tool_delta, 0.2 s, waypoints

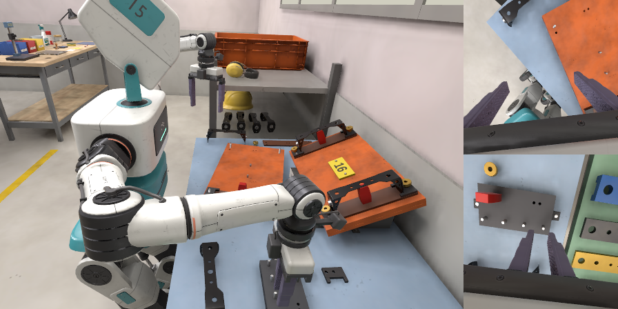R 130 546 392, -1 100 0, 4 1 -100, 27. L -92 388 1152, 0 100 0, 88 0 -47, 128. Base. Camera 1497, 2 47 88, 100 -4 0

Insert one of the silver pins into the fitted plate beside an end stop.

R502505507499501500500 L500500499 B500500500
